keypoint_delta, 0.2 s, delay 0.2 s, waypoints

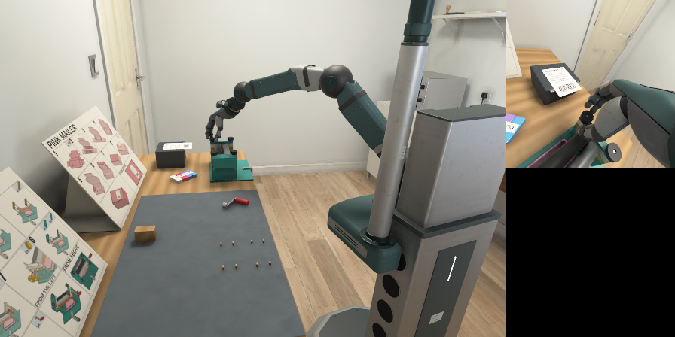R -158 410 1272, -24 96 -17, -56 0 83, 35, tips 14 22 124, 24 72 125, 6 72 125. Base. Camera 527, 0 39 92, 100 -1 0

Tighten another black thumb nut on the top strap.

R495498496511505514509503502t500500500i500500500m500499500 B500500501
